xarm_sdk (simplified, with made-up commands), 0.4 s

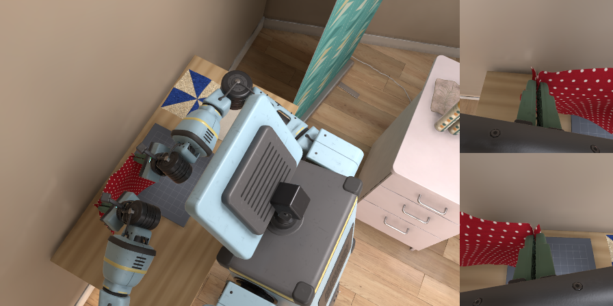R 541 -26 277, 73 -6 -68, 17 -95 27, 2. L 542 161 271, 71 6 -70, -6 -99 -15, 4. Base. Camera 120 364 1594, 12 -38 -91, -87 -48 8
right.set_servo_cartesian([541.4, -25.6, 277.0, 158.6, -43.0, 25.3])
right.set_gripper_position(16)
left.set_servo_cartesian([541.6, 160.8, 271.1, -167.6, -44.5, -12.5])
left.set_gripper_position(30)
base.move(0.0, 0.0, 0.0)

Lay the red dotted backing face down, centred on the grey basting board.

right.set_servo_cartesian([587.1, -104.2, 271.8, 151.7, -52.1, 29.9])
right.set_gripper_position(39)
left.set_servo_cartesian([586.3, 86.8, 265.1, -163.0, -54.7, -15.3])
left.set_gripper_position(46)
base.move(0.1, 0.0, 0.0)
